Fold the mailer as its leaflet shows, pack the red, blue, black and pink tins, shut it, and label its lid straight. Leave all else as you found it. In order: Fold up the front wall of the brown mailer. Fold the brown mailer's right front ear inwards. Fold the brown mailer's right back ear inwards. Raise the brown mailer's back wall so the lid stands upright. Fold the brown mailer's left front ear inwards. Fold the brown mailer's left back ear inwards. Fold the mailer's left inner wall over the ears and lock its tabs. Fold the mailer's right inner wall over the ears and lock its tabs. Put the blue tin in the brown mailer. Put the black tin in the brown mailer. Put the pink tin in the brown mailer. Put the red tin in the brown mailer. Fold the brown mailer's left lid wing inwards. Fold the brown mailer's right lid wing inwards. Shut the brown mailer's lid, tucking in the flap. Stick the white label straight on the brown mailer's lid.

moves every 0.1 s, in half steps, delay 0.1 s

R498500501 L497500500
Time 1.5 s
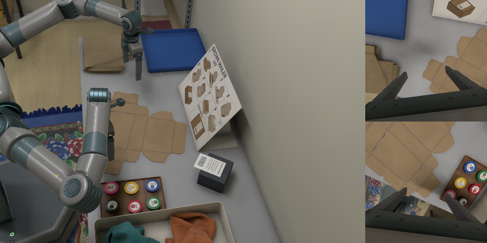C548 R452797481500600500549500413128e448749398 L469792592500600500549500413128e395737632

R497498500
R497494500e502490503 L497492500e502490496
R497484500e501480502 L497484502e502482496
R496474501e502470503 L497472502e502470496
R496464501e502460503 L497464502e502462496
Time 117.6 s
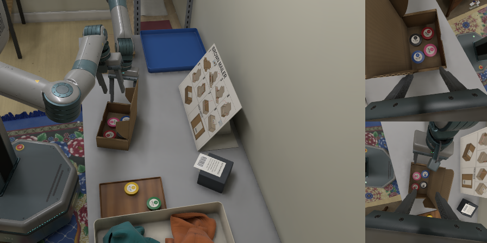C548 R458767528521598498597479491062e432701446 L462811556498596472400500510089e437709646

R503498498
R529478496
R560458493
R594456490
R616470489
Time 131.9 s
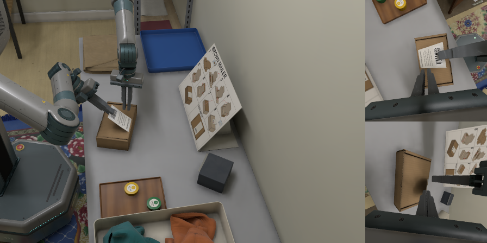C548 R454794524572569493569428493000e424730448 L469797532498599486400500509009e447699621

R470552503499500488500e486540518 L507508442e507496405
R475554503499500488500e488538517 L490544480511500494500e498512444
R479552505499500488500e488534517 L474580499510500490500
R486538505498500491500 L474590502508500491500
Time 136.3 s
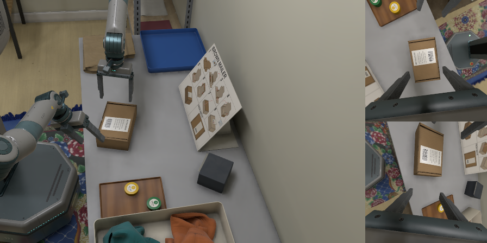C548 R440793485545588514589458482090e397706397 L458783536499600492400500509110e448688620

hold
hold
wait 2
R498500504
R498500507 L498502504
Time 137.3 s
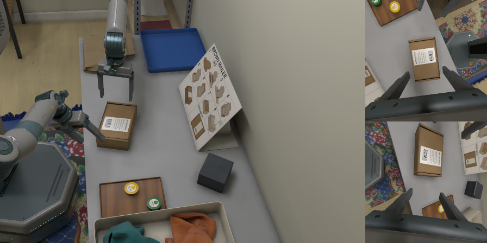C548 R440793485545588514589458482090e397707397 L458783536499600492400500509110e448687620

hold
hold
hold
hold
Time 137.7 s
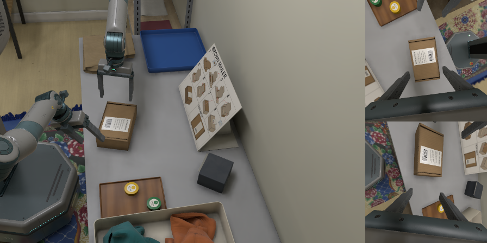C548 R440793485545588514589458482090e397707397 L458783536499600492400500509110e448687621

hold
hold
hold
hold
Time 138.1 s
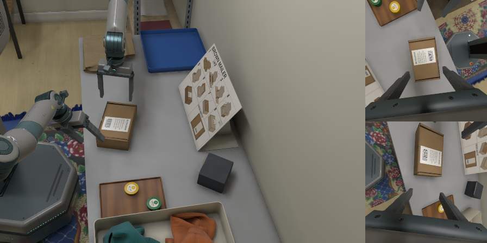C548 R440794485545588514589458482090e397707397 L458783536499600492400500509110e448687621

done
